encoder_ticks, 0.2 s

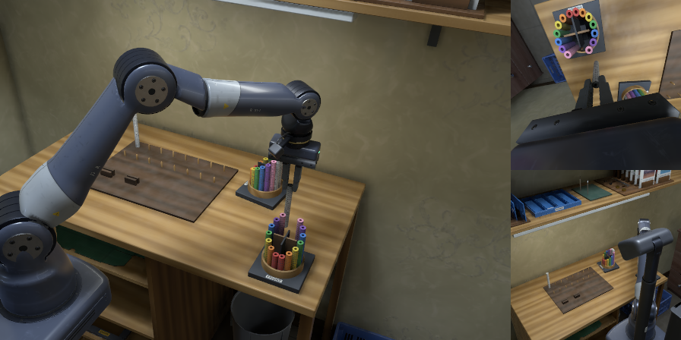R joints 43 49 51 1 80 -48, 486 -397 192, 1 0 -100, -8 100 0, 14. Torso joints 484. Base. Camera -399 -630 831, 78 29 -55, 38 -93 5
2539,2602,2627,2054,2960,1507,14,484,0,0,2048

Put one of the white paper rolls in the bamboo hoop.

2576,2589,2652,2052,2947,1470,11,484,0,0,2048
